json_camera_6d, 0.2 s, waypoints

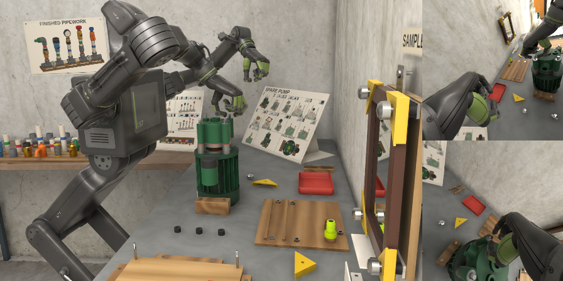R 58 -68 1153, 5 97 26, 99 -1 -13, 8, tips 17 30 107, 18 64 108, 6 43 73, -10 41 64, -22 39 59. L 151 -206 1361, -4 100 1, -56 -3 83, 8, tips 18 -30 106, 18 -64 108, 6 -43 74, -10 -40 66, -22 -39 60. Base. Camera 487, -5 -97 -25
{"right": {"position": [0.058, -0.068, 1.153], "rotation": [0.119, -0.262, 0.958, 0.992, -0.013, -0.127], "gripper": 0.008, "thumb": [0.017, 0.030, 0.107], "index": [0.018, 0.064, 0.108], "middle": [0.006, 0.043, 0.073], "ring": [-0.010, 0.041, 0.064], "little": [-0.022, 0.039, 0.059]}, "left": {"position": [0.151, -0.206, 1.361], "rotation": [-0.827, -0.028, -0.561, -0.561, -0.034, 0.827], "gripper": 0.008, "thumb": [0.018, -0.030, 0.106], "index": [0.018, -0.064, 0.108], "middle": [0.006, -0.043, 0.074], "ring": [-0.010, -0.040, 0.066], "little": [-0.022, -0.039, 0.060]}, "base": [0.000, 0.000, 0.000]}

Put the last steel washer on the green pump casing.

{"right": {"position": [0.062, -0.081, 1.130], "rotation": [0.188, -0.262, 0.947, 0.981, -0.003, -0.195], "gripper": 0.014, "thumb": [0.017, 0.026, 0.107], "index": [0.018, 0.068, 0.108], "middle": [0.006, 0.043, 0.074], "ring": [-0.010, 0.041, 0.066], "little": [-0.021, 0.039, 0.059]}, "left": {"position": [0.151, -0.206, 1.361], "rotation": [-0.827, -0.028, -0.561, -0.561, -0.034, 0.827], "gripper": 0.009, "thumb": [0.018, -0.030, 0.107], "index": [0.018, -0.064, 0.108], "middle": [0.006, -0.044, 0.074], "ring": [-0.010, -0.040, 0.066], "little": [-0.021, -0.039, 0.060]}, "base": [0.000, 0.000, 0.000]}
